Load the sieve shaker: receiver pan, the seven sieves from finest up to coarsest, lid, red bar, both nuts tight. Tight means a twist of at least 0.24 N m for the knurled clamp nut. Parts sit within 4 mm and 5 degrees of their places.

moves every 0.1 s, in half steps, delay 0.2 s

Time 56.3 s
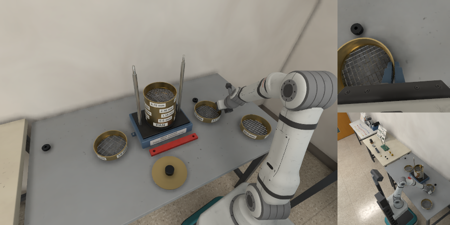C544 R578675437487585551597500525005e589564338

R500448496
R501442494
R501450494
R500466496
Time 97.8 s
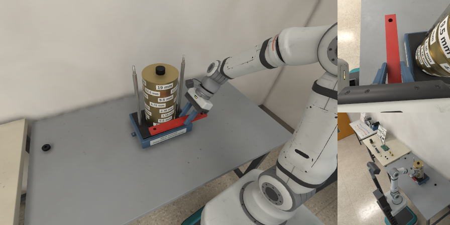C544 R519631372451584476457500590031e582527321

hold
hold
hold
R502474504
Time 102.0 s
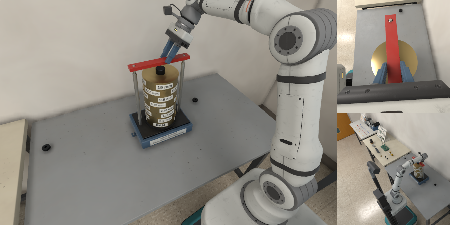C544 R498585408452584476455500589031e570532342

R500514500500500500521
hold
hold
hold
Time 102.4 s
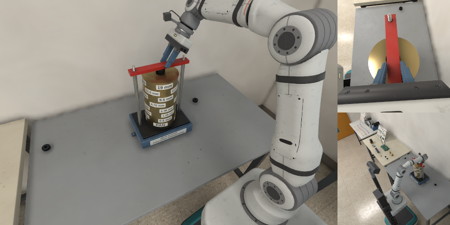C544 R498589409452584476455500589031e570533342

hold
hold
hold
hold
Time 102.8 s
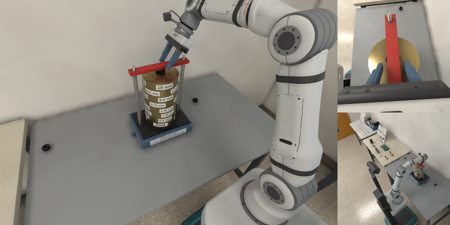C544 R498589409452584475455500589052e570533342

R508478502
R517456507501500498500
R541440521502504497500
R564440534504510493500
R586456542506516490500
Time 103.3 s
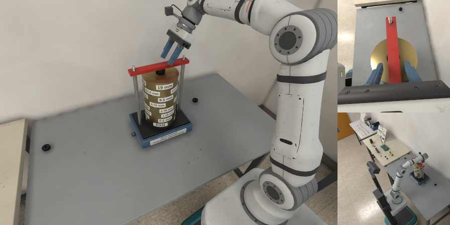C544 R502581410453585477456500590052e571532342

R599480545506518485500
R600516547505522482500
R593544551505524482500
R580570550506526481500
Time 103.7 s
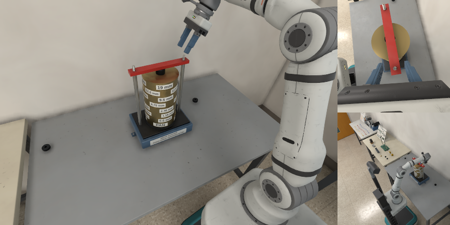C544 R518576418457589485466500594052e576531341

R565584551505526480500
R548596550503524479500
R536602550502522480500
R527606545504522481500
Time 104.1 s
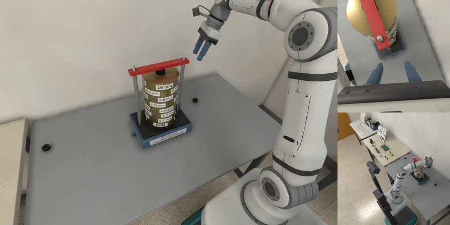C544 R534591429467594494484500599052e579531343

R522608542503522483500
R519608540501520482500
R517608539500518484500
R517606539500518484500
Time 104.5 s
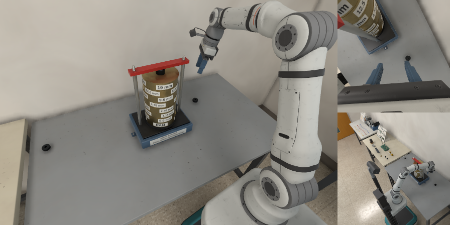C544 R540616439481598500501501600052e576537353

R515606538502518485500
R515608538499518486500
R513608537498518487500
R515606538498516487500
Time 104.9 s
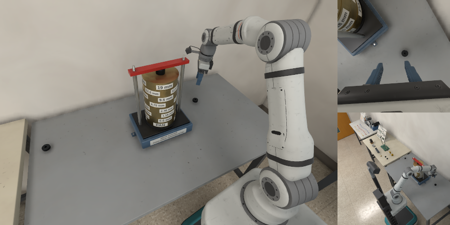C544 R543635447490600501512500599052e574543362

R513604537500514488500
R513600535500510491500
R510592531500506496500
R508570523
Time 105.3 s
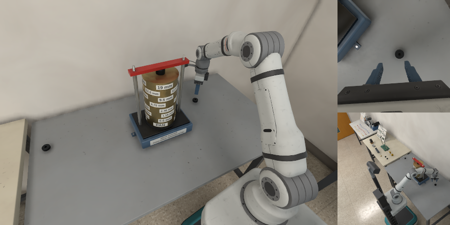C544 R546660456500600500524500597052e569558377

R505546512
R502520505
hold
hold
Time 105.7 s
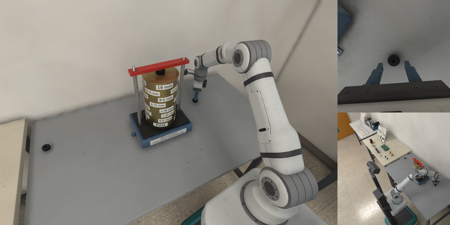C544 R547671459500600500525500597052e569564382

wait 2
R498518499
R498536499
R497542501
R497532501
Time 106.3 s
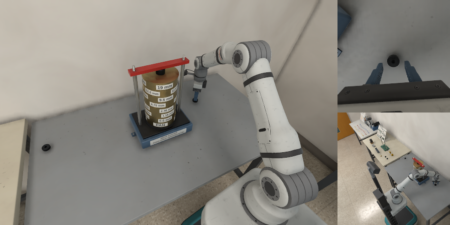C544 R547673459500600500525500597052e568567384

R498516499
hold
hold
R500498500500500500462
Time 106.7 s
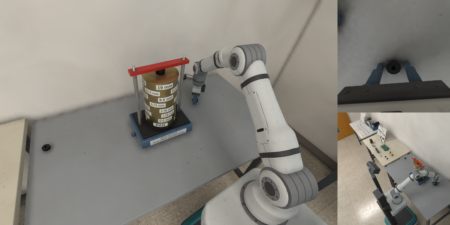C544 R546679459500600500525500597052e568569385

hold
R500500500
hold
hold
hold
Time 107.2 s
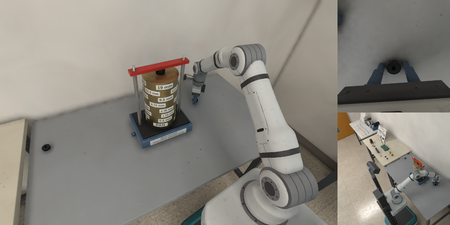C544 R546679459500600500525500597044e568569385

hold
hold
R500496500
R500478500
R500460500
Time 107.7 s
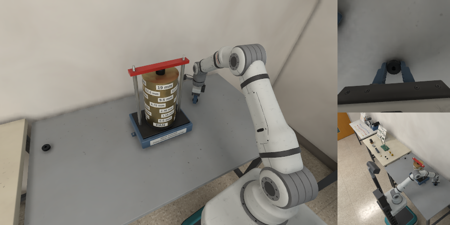C544 R546679459500600500525500597032e568569385

R500456500
R500464500
R500480500
hold
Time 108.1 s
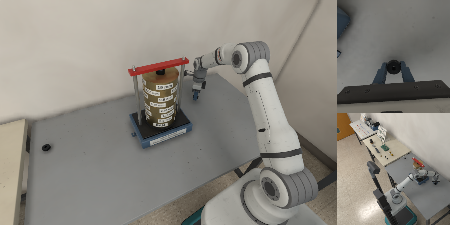C544 R546671459500600500525500597032e568565383

hold
R496476495500494500500
R490450490500484500500
R482422483500470500500
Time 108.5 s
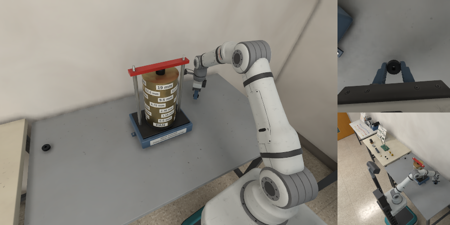C544 R546669459500600500523500597032e568564382

R476408477500456500500
R471398474500446500500
R470394472500440500500
R469394473498436499500
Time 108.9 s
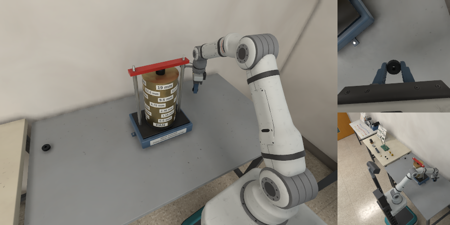C544 R542653455500600500500500600032e568557376

R471394474498434499500
R472394473500432500500
R470394472499432502500
R470394472499432502500
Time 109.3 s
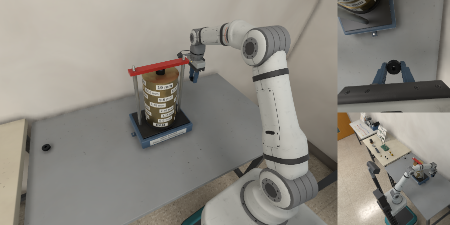C544 R536631450501600500455500589032e567549367

R468396471500430500500
R469396469500430500500
R469396466500430500500
R469398466498430499500
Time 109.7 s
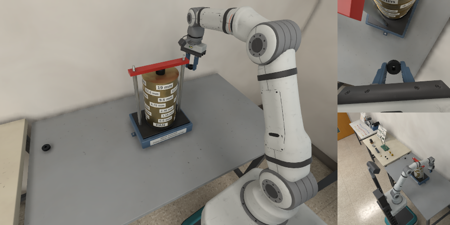C544 R530609443500600501417500556032e567543360

R471398463498430499500
R469402457499430502500
R471408449499432502500
R473432434500440500500
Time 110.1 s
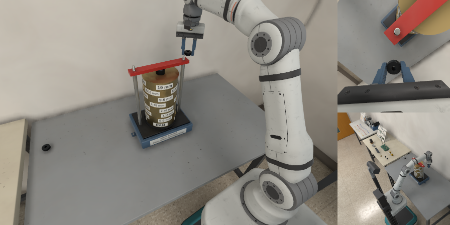C544 R522585435500600500400500503032e565539353

R478462425500454500500
R488490436500474500500
R496508459
R499512481
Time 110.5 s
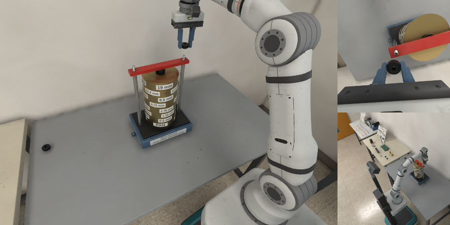C544 R518576422500600501404500470032e565535346

hold
hold
R499500502
R499502502
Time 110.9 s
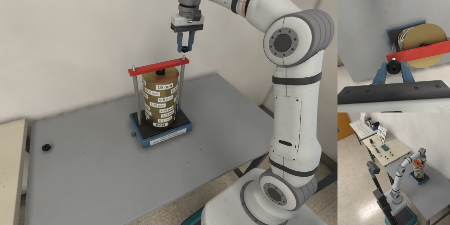C544 R518578418500600501405500469032e567533341

R500510500
R501518498
R501518498
R501514498
